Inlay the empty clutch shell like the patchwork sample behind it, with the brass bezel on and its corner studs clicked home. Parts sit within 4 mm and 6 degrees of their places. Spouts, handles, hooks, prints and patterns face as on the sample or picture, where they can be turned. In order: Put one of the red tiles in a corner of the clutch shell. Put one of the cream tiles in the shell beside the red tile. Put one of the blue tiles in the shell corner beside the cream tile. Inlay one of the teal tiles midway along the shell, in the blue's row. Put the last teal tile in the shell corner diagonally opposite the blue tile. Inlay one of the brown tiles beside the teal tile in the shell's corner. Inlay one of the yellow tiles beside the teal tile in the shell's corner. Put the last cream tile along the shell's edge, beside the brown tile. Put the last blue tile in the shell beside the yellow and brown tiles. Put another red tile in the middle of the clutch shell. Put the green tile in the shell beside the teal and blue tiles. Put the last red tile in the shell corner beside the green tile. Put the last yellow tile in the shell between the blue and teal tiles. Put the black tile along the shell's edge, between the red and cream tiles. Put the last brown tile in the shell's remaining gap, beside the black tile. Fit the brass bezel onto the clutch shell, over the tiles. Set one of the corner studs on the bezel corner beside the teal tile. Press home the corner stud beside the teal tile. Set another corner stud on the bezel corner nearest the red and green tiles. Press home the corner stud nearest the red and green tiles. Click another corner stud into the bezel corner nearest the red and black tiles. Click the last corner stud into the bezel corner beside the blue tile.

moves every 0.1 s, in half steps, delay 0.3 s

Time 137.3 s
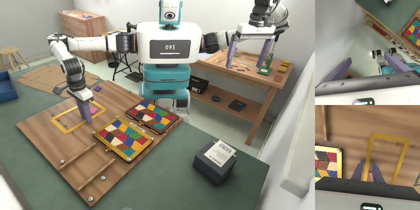C538 R420644406500600500423500564029e380578469 L594586433500600500400500492128e642552481

R500500500500500500471
hold
hold
hold
hold
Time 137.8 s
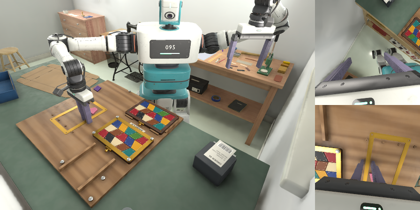C538 R420645406500600500423500564029e380579469 L594586433500600500400500492128e642552481

hold
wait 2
R503480500
R510460501500498500500
R536454509500486500500
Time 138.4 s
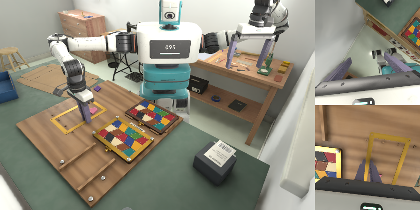C538 R420645406500600500423500564016e380579469 L594586433500600500400500492128e642552481

R560462519500474500500
R555478517500476500500
R527494509
hold
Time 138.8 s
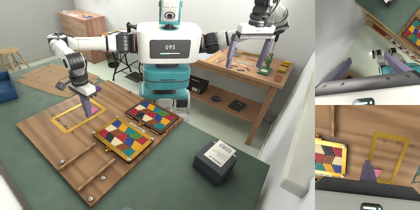C538 R427637408500600499417500556000e381576467 L594586433500600500400500492128e642552481

R500502500501498499500
R500500500
hold
R500500500
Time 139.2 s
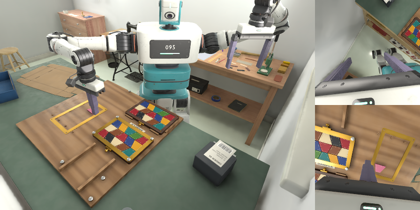C538 R430636409500600500414500551000e381576465 L594586433500600500400500492128e642552481

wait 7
R497490492500498500500
R494484480500496500540
R488486463500496500540
R484494454500496500540
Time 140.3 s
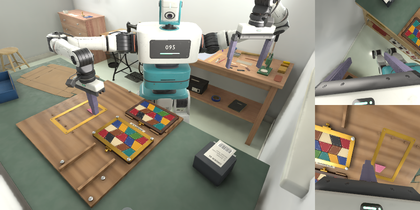C538 R430636409500600500414500551000e381576465 L594586433500600500400500492128e642552481

R487498459500496500540
R491500472499498501540
R496500487499500501540
R499500496500500500530
